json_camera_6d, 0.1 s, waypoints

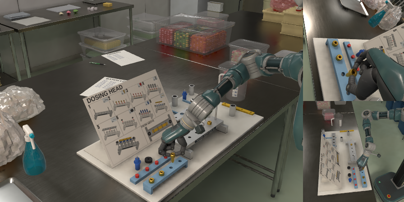R 79 211 1278, 3 89 45, -100 4 -2, 7, tips 18 31 107, 19 61 108, 6 43 67, -10 41 59, -21 40 54. Base. Camera 861, -1 -89 -45
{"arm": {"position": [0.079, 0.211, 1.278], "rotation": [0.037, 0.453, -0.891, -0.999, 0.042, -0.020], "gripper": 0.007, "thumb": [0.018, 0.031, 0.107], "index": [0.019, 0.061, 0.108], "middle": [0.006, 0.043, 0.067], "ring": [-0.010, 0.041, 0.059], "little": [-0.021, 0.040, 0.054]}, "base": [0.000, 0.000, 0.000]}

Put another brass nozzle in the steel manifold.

{"arm": {"position": [0.173, 0.137, 1.355], "rotation": [0.037, 0.452, -0.891, -0.999, 0.045, -0.019], "gripper": 0.000, "thumb": [0.018, 0.034, 0.104], "index": [0.020, 0.053, 0.103], "middle": [0.006, 0.044, 0.062], "ring": [-0.010, 0.042, 0.056], "little": [-0.021, 0.041, 0.051]}, "base": [0.000, 0.000, 0.000]}
